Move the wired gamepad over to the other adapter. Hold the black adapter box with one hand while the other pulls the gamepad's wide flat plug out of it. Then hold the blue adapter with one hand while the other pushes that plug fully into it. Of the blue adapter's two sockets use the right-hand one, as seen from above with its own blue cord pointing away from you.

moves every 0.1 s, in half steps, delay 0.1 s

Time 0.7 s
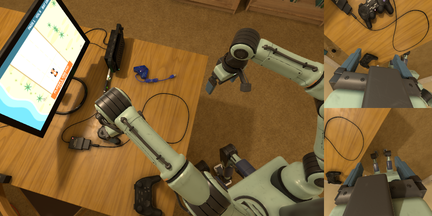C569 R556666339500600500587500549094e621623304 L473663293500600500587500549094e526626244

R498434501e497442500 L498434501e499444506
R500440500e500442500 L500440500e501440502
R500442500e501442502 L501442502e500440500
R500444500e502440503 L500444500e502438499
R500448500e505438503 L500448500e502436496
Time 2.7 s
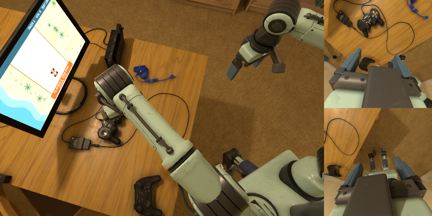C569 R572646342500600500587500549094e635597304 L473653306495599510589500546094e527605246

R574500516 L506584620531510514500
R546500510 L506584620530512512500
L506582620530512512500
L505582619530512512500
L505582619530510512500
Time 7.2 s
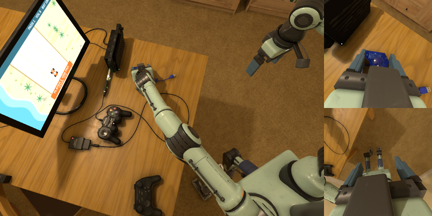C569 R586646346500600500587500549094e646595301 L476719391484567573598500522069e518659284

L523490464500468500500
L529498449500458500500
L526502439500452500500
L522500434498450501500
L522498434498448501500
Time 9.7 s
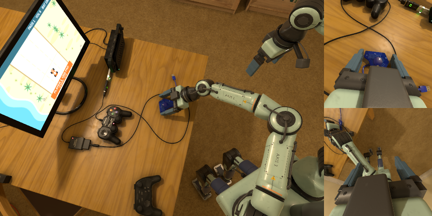C569 R586646345500600500587500549094e646595301 L502719339426567494491500600090e601656298

hold
hold
hold
L506478501
L506454498
L482430484501502494500
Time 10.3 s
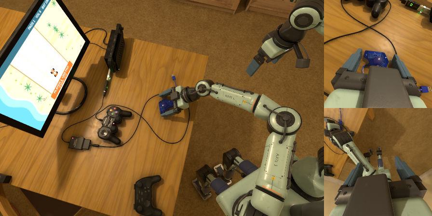C569 R586646346500600500587500549094e646595301 L502719339426567494491500600090e601656298

L450420466501504492500
L413426449500506487500
L395438438500508487478
L384458434500510484500
L380474432502510486500
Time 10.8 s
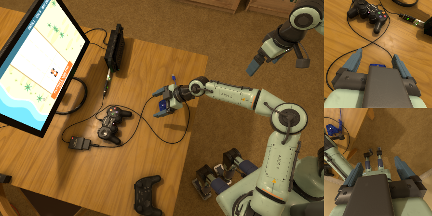C569 R586646345500600500587500549094e646595301 L492705332430571496494500600075e593640296

L376488430500510484500
R500500500 L375496428500510484500
L375500428500508484500
L375500428500508484500
L376500430500510484500
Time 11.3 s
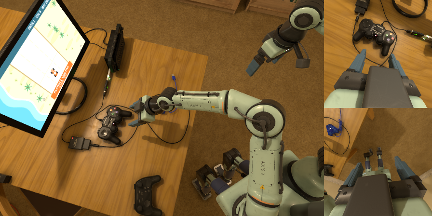C569 R587646346500600500587500549094e646595301 L467702318438578501501500600068e566624291

L375502428500510484500
L375506428500510484500e363500443
L377512429499508486500
L385516433500508487500
L399522440500508487500
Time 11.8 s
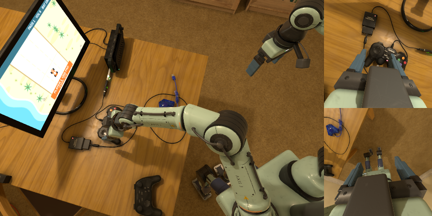C569 R587646345500600500587500549094e647595301 L442703303447585504507500600068e538621280

L419520452500506490500
L440516466499506493500
L464510480
hold
hold
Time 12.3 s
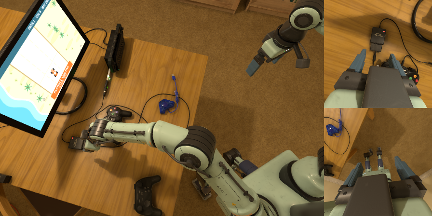C569 R587646346500600500587500549094e647595301 L426706294453588506512500599068e521628272

hold
hold
L496516498
L490532497
L483550495499500498500
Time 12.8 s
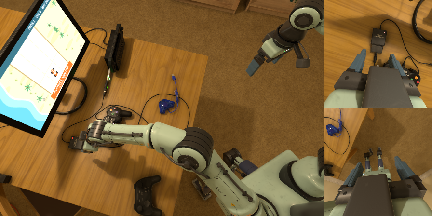C569 R587646346500600500587500549094e646595301 L425708293453588506512500599068e520628272

L480556498
L479554496
L482550499
L486538501
L488528501
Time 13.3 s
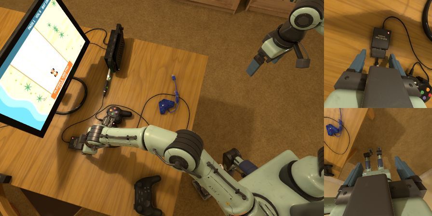C569 R587646346500600500587500549094e647595301 L421718293454588505512500599068e516636273

hold
hold
hold
L500500500500500500460
L500500500500500500460
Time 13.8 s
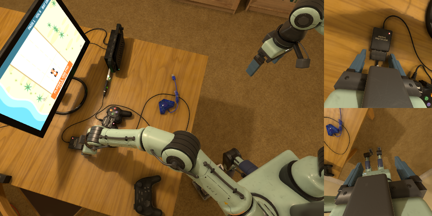C569 R587646346500600500587500549094e646595301 L420721293453588505512500599068e514639273

L500500500500500500460
L500500500500500500490
L500500500500500500490
L500500500500500500490
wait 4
L500482500
R497500500500498500483 L500458500
R489504499503494500500 L503418500500506500500
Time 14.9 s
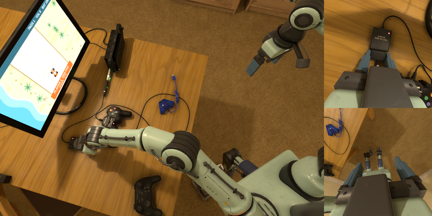C569 R587646346500600500587500549091e646595301 L420720293454588506512500599043e514639273

R476510496506486501500 L507390502498512501500
R457520491511474501500 L518382506496524501500
R442526487516464500500 L526392507491534502500
R430530486518456501500 L532410508490544503500
R426530487520454502500 L533428510488548504500
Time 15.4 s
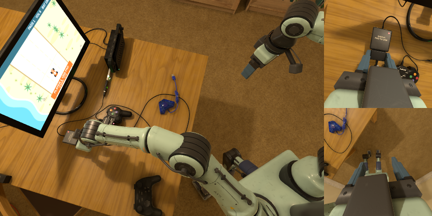C569 R580649344499600506579497561077e644595301 L423699294454588510525503597043e518627268

R426532487518454504500 L533446510489550506500
R425532486518456506500 L534462511489550506500
R425532486518456506500 L534478511491550507500e518458468
R424532484516456508500 L537490511492548509500
R422530485517454509500 L536496510492548509500
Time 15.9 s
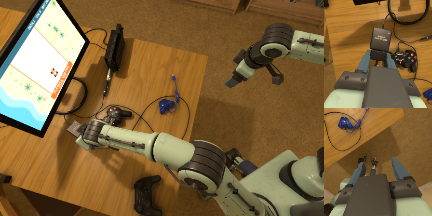C569 R564656341492598518556490582077e638596302 L430690296455587519557512582043e523615261

R424532484516454510500 L537498511492548509500
R424530484517454512500 L536500510492550509500
R422530482516456510500 L536500510493550508500
R422530482516456510500 L536500510493550508500
R420530482514456512500 L536500510495548509500
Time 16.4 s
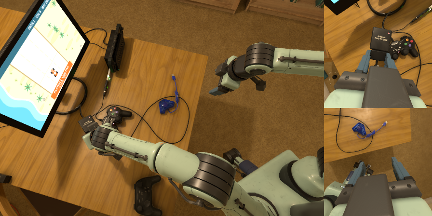C569 R549662338479595524529482594077e633597302 L437690298458586529580520557043e524609253

R421530481514454514500 L536500510493548511500
R422530482514454514500 L536498510496548511500
R422530482512454516500 L537498511496550511500
R421530481512456516500 L539500510499550511500
R421530481511456517500 L537500511499550511500
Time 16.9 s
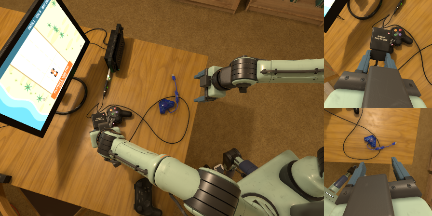C569 R533668334463590524500474597077e627599304 L445690300463584540592528526043e524606245

R421528478511456517500 L539500510499550511500
R421528478509456518500 L539500510499550511500
R421530478508456517500 L539500510500550513500
R423530477506454518500 L539502510500548513500
R423530477506454518500 L537504509501548512500
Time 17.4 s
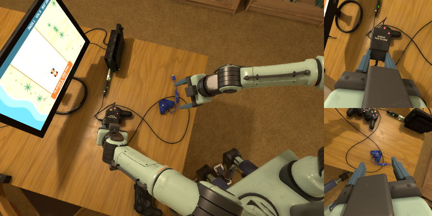C569 R517674330447583515474466591077e620604308 L452690302472582550593536493043e523605239

R423528477505456519500 L539510510501550512500
R423528477505456519500 L539514510504550512500
R425528476503456520500 L539518510504550512500
R425530476502454519500 L540522509506548511500
R426528474501454520500 L537522509506546511500
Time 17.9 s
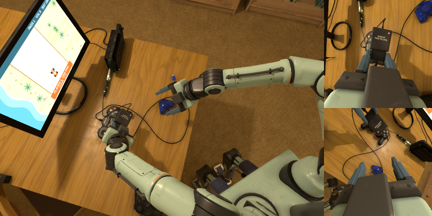C569 R501680325434575499452459577077e613615317 L460692304484579559582544463043e522605236

R425530473501454520500 L535524508506542508500
R422532472499456521500 L528520506505536506500
R419540472499460518500 L521516504504528505500
R420550474498470514500 L514508502
R426560474499482508500
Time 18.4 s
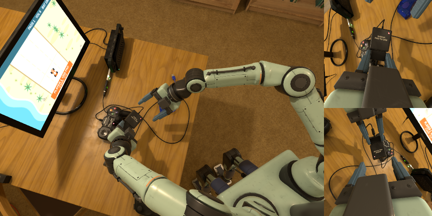C569 R486687319429566477436452560077e603635326 L466696306497577564567549445043e519607235

R441556477
R456544484
R474524490
hold
hold
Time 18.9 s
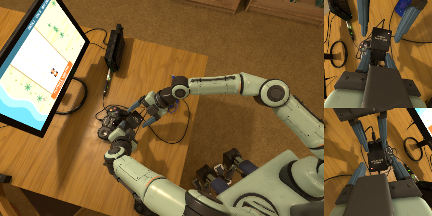C569 R475696315428564473434450556077e592649322 L467697306497576564566550444043e519608235

R500500500500500500460
R501500502500500500460
R501500502500500500460
R501500502500500500490
R500500500500500500490
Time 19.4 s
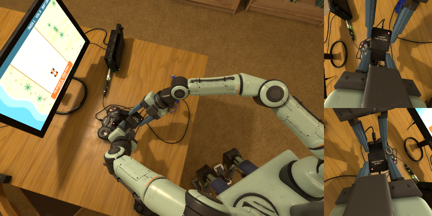C569 R475696315428564473434450556053e591650322 L467697306497576565566550444043e519608235

R500500500500500500490
hold
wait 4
L498500497
L495500494
L491500489
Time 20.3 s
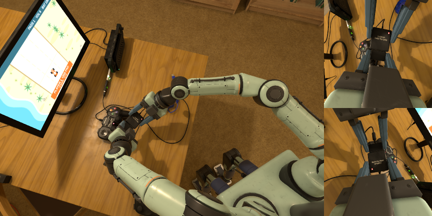C569 R475696315428564473434450556053e591650322 L467697306497576565566550444043e519608235

L486500486
L481500479500500503500
L476500473
L470500468
L467500465
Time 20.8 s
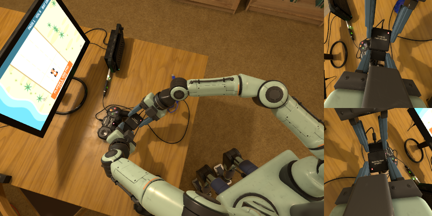C569 R474696314428564472434450556053e591650321 L466697304499576565566550443043e518608235

L471500470
hold
hold
hold
hold
R501502507497508500500
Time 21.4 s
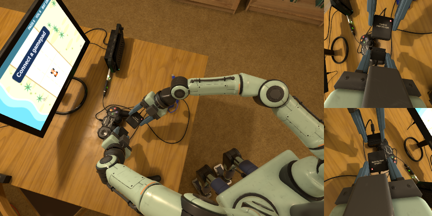C569 R475696315428564473434450556053e591650322 L462697300497576565566550444043e517609234

R501506517496516498500 L501500502499500498500
R502510532492526496500 L506504508496504495500
R504512540488534494500 L515510516493510491500
R504514548485542491500 L530518528487518487500
R506514549485544491500 L540524535481524482500
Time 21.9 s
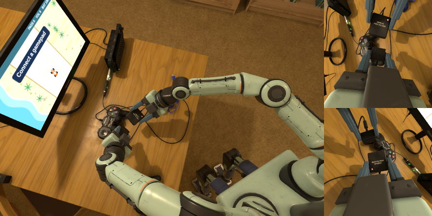C569 R476698320427565481442455568053e592648322 L463698301501578563566547441043e517609235

R504516548485544491500 L547524540477526480500e485532555
R506518549485544491500 L548522541475528479500
R506518549484544492500 L549516543474528480500
R507516551485544494500 L548512541474528480500
R506516549485544494500 L547512540472528481500
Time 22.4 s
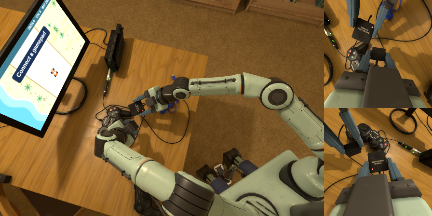C569 R477701330427568496464466587053e591643319 L472702309523585548558527423043e514615244

R507516551486546496500 L545514538471528482500
R506514549485546497500 L544526536473528485500
R507514551485546497500 L539538533474524487500
R508514549483544498500 L531542526481520489500
R507516548484544500500 L523538520487514493500
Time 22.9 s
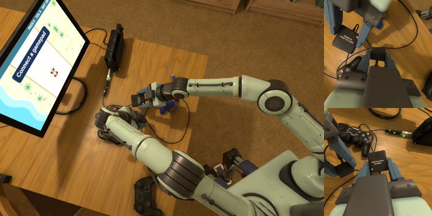C569 R478704340430571511492477597053e588641315 L481707317540588525544505410043e512625257

R507518548484544502500 L514524512492508496500
R507516548484544502500
R507516548484544502500 L501502502
R507516548484544502500
R509516547484544502500
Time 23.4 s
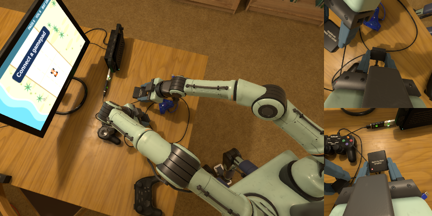C569 R479708350435572524523489597053e585643311 L483711319543588519540500408043e511631262

R508520545484544502500
R508526542485538504500
R506538533487532503500
R505546522
R501546512
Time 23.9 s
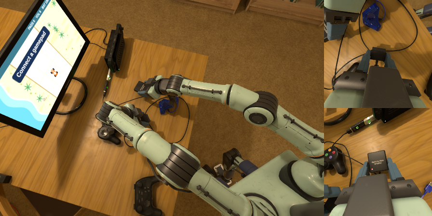C569 R481713358441574533548499588053e581649308 L483711319543588519540500408043e511631262

R501538504500504500500
R500526500500502500522
R500514500
hold
hold
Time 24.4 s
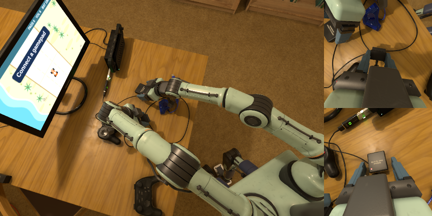C569 R481719359442574534551500586075e579654308 L483711319543588519540500408043e511631262

hold
hold
R505480496
R512460493500498500500
R525442483499488496500
R536440471497478490500
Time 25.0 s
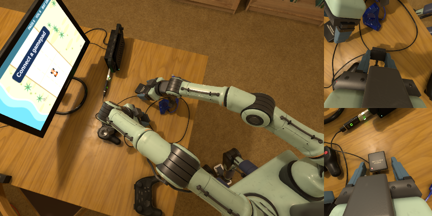C569 R482716359442574534551500586075e580652308 L483711319543588519540500408043e511631262

R544454462493468485500
R547470460492462481514
R548486457492458481500
R549494459494458479500
R551498457494458479500
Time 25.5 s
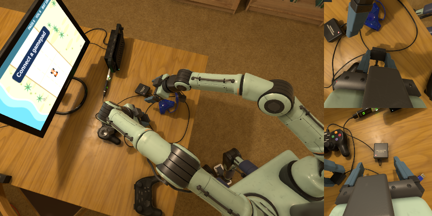C569 R490708351445582518530499596089e588639313 L483711319543588519540500408043e511631262

R551496457494458479500
R552496459497458480500
R550496460497458480500
R547494463499462480500
R544494468501466482500
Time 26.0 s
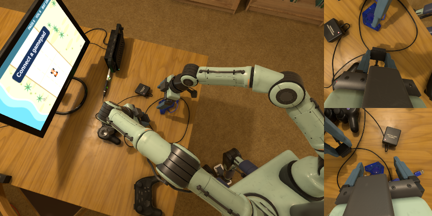C569 R501708343454589501501500600089e595634318 L483711319543588519540500408043e511631262

R535494473500472484500
R526496482500480490500
R516498488499488493500
hold
hold
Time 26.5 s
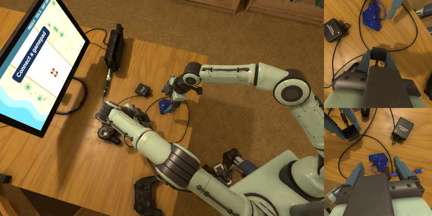C569 R507707338463593494484500599089e597632319 L483711319543588519540500408043e511631262

hold
hold
R498520501500500500492
R497540500
R492562499
R488568497
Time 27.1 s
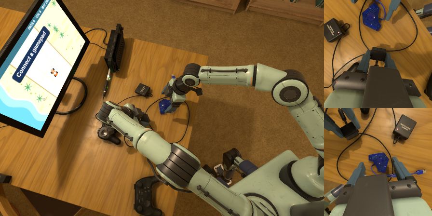C569 R507710338463593494484500599081e597633319 L483711318543588519540500408043e511631262

R488558497498502501500
R490542497498502501493
R494526499
R498518497500500500500
R497508500
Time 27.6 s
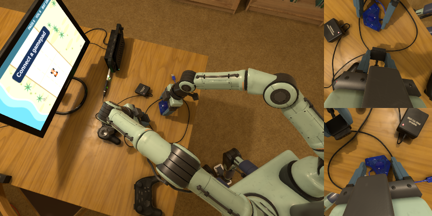C569 R505720338463593494485500599074e593640320 L483711319543588519540500408043e511631262

hold
hold
R500500500500500500460
R500500500500500500460
R500500500500500500460
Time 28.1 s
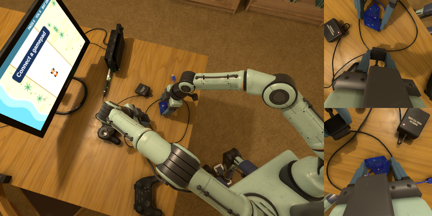C569 R504721338463593494485500599069e593640319 L483711319543588519540500408043e511631262

R500500500500500500490
R500500500500500500490
R500500500500500500490
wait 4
R500494500
R500488497500496500500
R498484494500486500500
R494488487500476500500 L501502502
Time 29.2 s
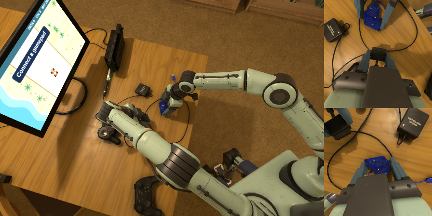C569 R504720338463593494484500599069e593640319 L483711319543588519540500408043e511631262

R493494485500470500500 L504510515500502500500
R495498484500472500500 L508520529500504500500
R496500488500478500500 L519534544500506500500
R497500492500484500500 L528540549500506500500
L533538538
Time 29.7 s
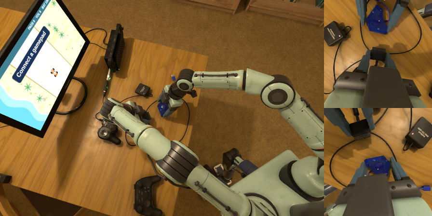C569 R503718335465593487466500594069e593642320 L485714323544588518538500407043e511635265

L527526525
L516514510
L509506505
hold
L503500500
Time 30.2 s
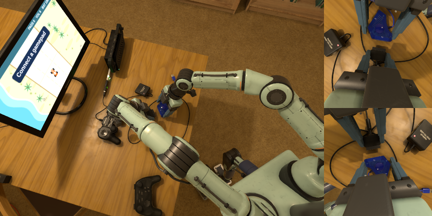C569 R503719335465593486464500593069e592643320 L489718327544588517537500407043e512637268

hold
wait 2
L512502503502494496500
L524502504502488496500
L532502508502488496500
L530500509501490502500
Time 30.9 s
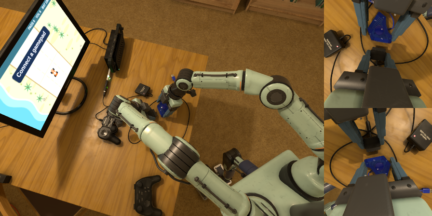C569 R503719335465593486464500593069e592643320 L490719328544588519539500408043e512636268

L525500509498494504500
L517500505
L510498500498500504500
L509496498
L510494497502504496500
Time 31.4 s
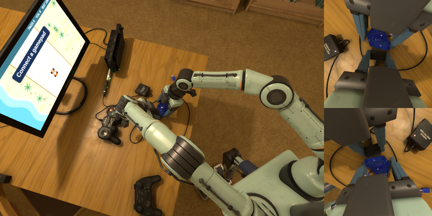C569 R503719335465593486464500593069e592643320 L495719329541589520544500410043e514632267

L510496497503506490500
R497500500 L510498500506510485500
L511500504506514482500
R494502499 L515500509
R490502497 L519502511503510490500
